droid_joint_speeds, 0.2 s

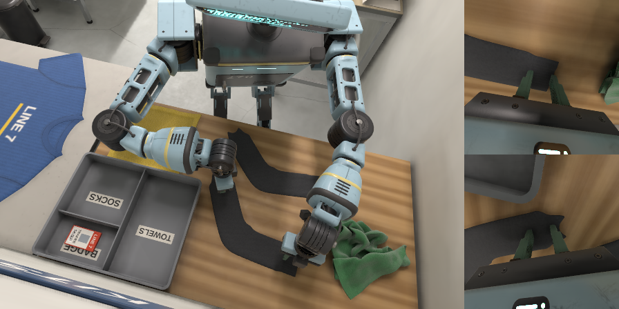R joints 110 36 -84 114 81 -93 -21, 456 -133 817, 0 -1 -100, -99 -14 0, 34. L joints 118 0 -88 34 85 -80 10, 705 66 820, 12 -6 -99, 40 92 -1, 34. Torso joints 334. Base. Camera 802 -164 1698, -46 8 -89, 7 100 5

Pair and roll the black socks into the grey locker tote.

[-0.04, 0.00, -0.06, -0.04, -0.06, 0.07, -0.03, 0.69, -0.07, -0.04, -0.01, -0.09, -0.02, 0.06, -0.05, 0.69, -0.002, 0.000, 0.000, 0.00]
